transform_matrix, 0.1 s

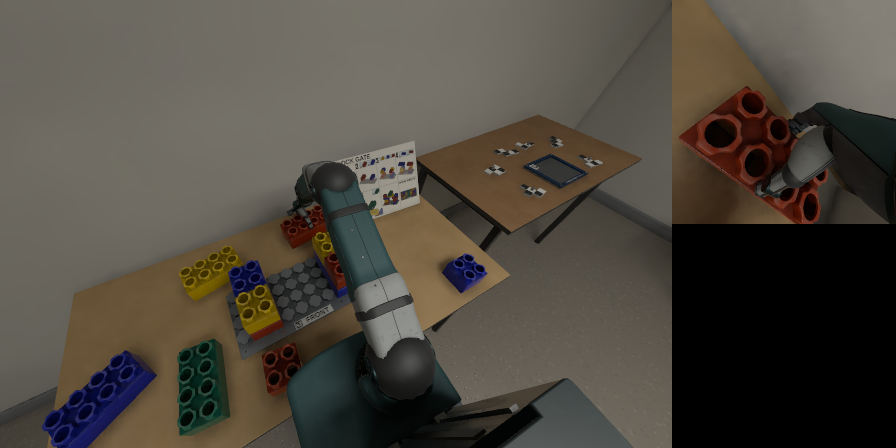R 714 -30 70, -20 -15 -97, 96 15 -22, 86, tips 15 -3 125, 21 99 126, 4 98 125. Base. Camera 11 141 856, 60 -27 -75, -41 -91 0
matrix: -0.182 0.963 -0.199 0.714 0.977 0.155 -0.146 -0.030 -0.110 -0.221 -0.969 0.070; gripper: 0.086; thumb: 0.015 -0.003 0.125; index: 0.021 0.099 0.126; middle: 0.004 0.098 0.125
base: 0.000 0.000 0.000

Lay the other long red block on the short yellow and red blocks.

matrix: -0.181 0.964 -0.197 0.713 0.977 0.154 -0.145 -0.031 -0.109 -0.219 -0.970 0.072; gripper: 0.068; thumb: 0.016 0.015 0.126; index: 0.021 0.087 0.127; middle: 0.004 0.093 0.125
base: 0.000 0.000 0.001
